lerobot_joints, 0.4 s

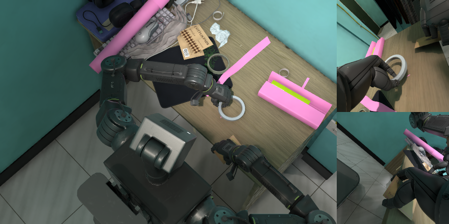R joints 67 47 -94 132 64 -48 0, 318 -28 758, 0 0 -100, 5 100 0, 45, tips 13 10 105, 20 74 106, 5 60 105, -8 34 54, -18 33 49. L joints 45 49 -54 122 61 -67 7, 448 105 802, 0 0 -100, -59 81 0, 2, tips 13 -29 105, 14 -49 106, 6 -37 57, -8 -35 50, -18 -34 46. Torso joints 604. Camera -138 -296 2359, 25 31 -92, 71 -70 -4
{"right_j1.pos": 67.1, "right_j2.pos": 46.6, "right_j3.pos": -94.2, "right_j4.pos": 132.1, "right_j5.pos": 64.3, "right_j6.pos": -48.4, "right_j7.pos": -0.3, "right_grip.pos": 55, "right_thumb_x.pos": 12.8, "right_thumb_y.pos": 9.7, "right_thumb_z.pos": 104.8, "right_index_x.pos": 19.5, "right_index_y.pos": 74.3, "right_index_z.pos": 105.8, "right_middle_x.pos": 5.1, "right_middle_y.pos": 59.5, "right_middle_z.pos": 105.2, "right_ring_x.pos": -8.2, "right_ring_y.pos": 33.6, "right_ring_z.pos": 53.8, "right_little_x.pos": -17.7, "right_little_y.pos": 32.9, "right_little_z.pos": 48.6, "left_j1.pos": 45.4, "left_j2.pos": 49.3, "left_j3.pos": -53.9, "left_j4.pos": 122.2, "left_j5.pos": 61.4, "left_j6.pos": -66.8, "left_j7.pos": 7.4, "left_grip.pos": 2, "left_thumb_x.pos": 12.6, "left_thumb_y.pos": -28.6, "left_thumb_z.pos": 104.5, "left_index_x.pos": 13.6, "left_index_y.pos": -48.9, "left_index_z.pos": 106.0, "left_middle_x.pos": 5.6, "left_middle_y.pos": -36.9, "left_middle_z.pos": 56.6, "left_ring_x.pos": -8.4, "left_ring_y.pos": -34.9, "left_ring_z.pos": 50.4, "left_little_x.pos": -17.7, "left_little_y.pos": -33.7, "left_little_z.pos": 45.5, "t1.pos": 603.7}

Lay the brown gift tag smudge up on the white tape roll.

{"right_j1.pos": 71.8, "right_j2.pos": 56.6, "right_j3.pos": -93.6, "right_j4.pos": 136.5, "right_j5.pos": 74.4, "right_j6.pos": -47.8, "right_j7.pos": -8.4, "right_grip.pos": 48, "right_thumb_x.pos": 12.8, "right_thumb_y.pos": 13.7, "right_thumb_z.pos": 104.8, "right_index_x.pos": 19.5, "right_index_y.pos": 71.8, "right_index_z.pos": 105.8, "right_middle_x.pos": 5.1, "right_middle_y.pos": 57.3, "right_middle_z.pos": 105.2, "right_ring_x.pos": -8.2, "right_ring_y.pos": 34.1, "right_ring_z.pos": 51.8, "right_little_x.pos": -17.6, "right_little_y.pos": 32.9, "right_little_z.pos": 46.9, "left_j1.pos": 49.1, "left_j2.pos": 35.4, "left_j3.pos": -59.5, "left_j4.pos": 116.4, "left_j5.pos": 59.0, "left_j6.pos": -69.8, "left_j7.pos": 4.7, "left_grip.pos": 0, "left_thumb_x.pos": 13.0, "left_thumb_y.pos": -33.8, "left_thumb_z.pos": 103.1, "left_index_x.pos": 14.3, "left_index_y.pos": -43.4, "left_index_z.pos": 104.5, "left_middle_x.pos": 5.6, "left_middle_y.pos": -36.9, "left_middle_z.pos": 56.7, "left_ring_x.pos": -8.5, "left_ring_y.pos": -34.9, "left_ring_z.pos": 50.1, "left_little_x.pos": -17.3, "left_little_y.pos": -33.7, "left_little_z.pos": 45.5, "t1.pos": 604.2}
